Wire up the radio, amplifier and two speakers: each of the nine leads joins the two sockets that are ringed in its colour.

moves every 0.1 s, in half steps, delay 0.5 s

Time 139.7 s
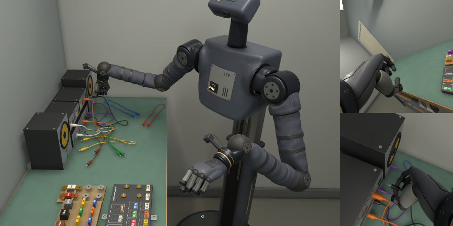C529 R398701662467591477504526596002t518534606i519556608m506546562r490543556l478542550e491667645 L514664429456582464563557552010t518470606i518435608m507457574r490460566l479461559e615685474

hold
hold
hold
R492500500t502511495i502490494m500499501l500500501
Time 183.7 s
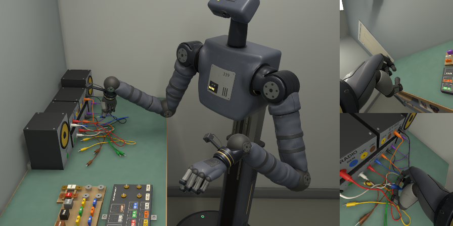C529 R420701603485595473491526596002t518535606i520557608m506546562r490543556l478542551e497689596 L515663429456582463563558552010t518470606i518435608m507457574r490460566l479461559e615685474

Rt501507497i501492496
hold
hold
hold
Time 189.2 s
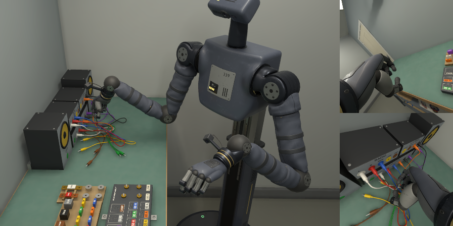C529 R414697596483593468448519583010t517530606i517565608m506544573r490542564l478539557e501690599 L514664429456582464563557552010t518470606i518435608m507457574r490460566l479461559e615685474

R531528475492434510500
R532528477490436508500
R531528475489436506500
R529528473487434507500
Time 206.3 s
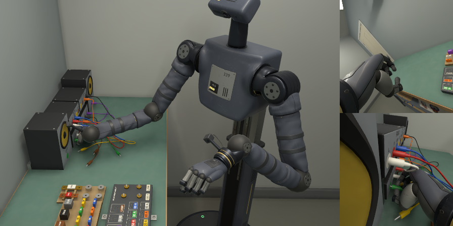C529 R391726589448583520510482598001t515535606i518556609m506545563r490543556l478542550e484683590 L515664429455582464563558552010t518470606i518435608m507457574r490460566l479461559e615685474

R514502499500492500500t502498500i500505499m500498507r500498509l501498507
R522502499500488498500t501497500i499506499m500500508l500499505
R527502500500486498500t500496501i499505500m500500505r500499504
R516502501500490500500m500500502r500500502l500500502
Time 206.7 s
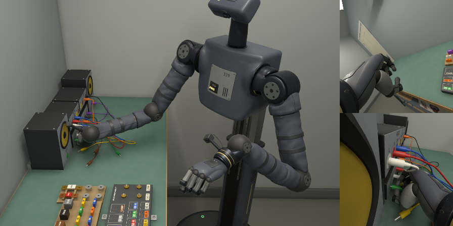C529 R391726589448583520510483598001t515535606i518556609m506545563r490543556l478542550e485683590 L515664429455582464563558552010t518470606i518435608m507457574r490460566l479461559e615685474

Rt500499500i500500501m500500502
R500500500i500499500r500500501
Rl501500501
hold
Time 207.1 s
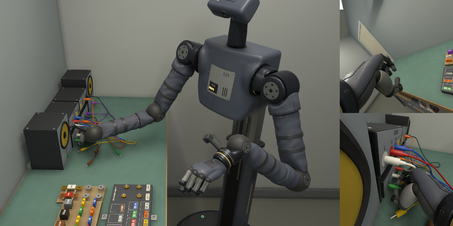C529 R394726588447583516503483598005t518533606i518562608m506543572r490541564l478540557e490686595 L514664429456582464563557552010t518470606i518435608m507457574r490460566l479461559e615685474

Rl500500501
R500500500
Rt500505500i501495500
hold
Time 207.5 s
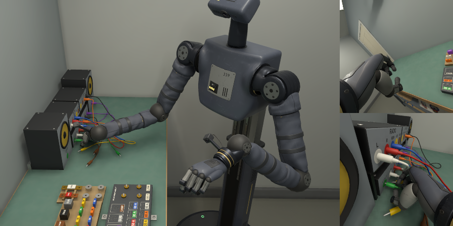C529 R396726589447583515500483598007t518531606i518563608m506543574r490540566l478540558e491686596 L514664429456582464563557552010t518470606i518435608m507457574r490460566l479461559e615685474

Ri501495500
Ri500495500
Rt500501500i500495500
Rt500501500i500500499
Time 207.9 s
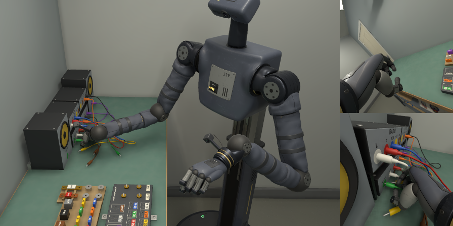C529 R396726589447583515500483598007t518531606i518563608m506543574r490540566l478540559e491686596 L515664429456582464563558552010t518470606i518435608m507457574r490460566l479461559e615685474

Rt500501498i501496497m500500499
Rt501509494i502488493m500500497r500500497l501500498
Rt502516490i504482489
Rm500500497r500500497l501500497
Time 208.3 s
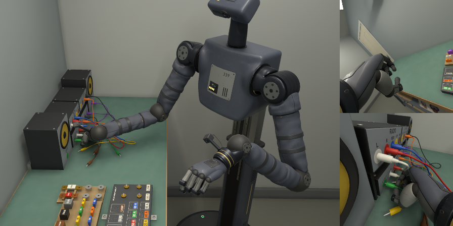C529 R396726589447583515500483598000t518536606i519556608m506543574r490540566l478540559e491686596 L515664429456582464563557552010t518470606i518435608m507457574r490460566l479461559e615685474

R495498497t501517490i501481486m500500497r500500497
R496498499t501513493i503486490m500500497r500500497l500500498
R492498500t501512494i503486491m500500497r500500497l500500498
R484498499t501514493i503484490m500500497r500500497l500501498
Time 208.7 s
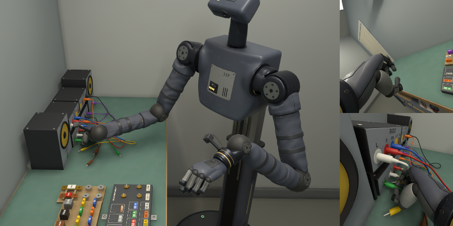C529 R396726589447583515500483598000t519537605i522555608m506543573r490540565l479540558e492687596 L514664429456582464563557552010t518470606i518435608m507457574r490460566l479461559e615685474

R479498498t502515492i504483488m500500497l500501498
R473498500t503516491i504482487m500500497r500501497l500501498
R471496500m500500497l500501498
R471496498m500501498l500501498
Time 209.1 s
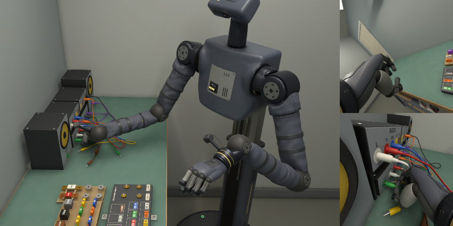C529 R396726589447583515500483598000t518539604i519554608m506544569r490540562l479540556e491686596 L514664429456582464563557552010t518470606i518435608m507457574r490460566l479461559e615685474

R471494498m500501498r500501499
R469494498
R467494499
Rr499501499
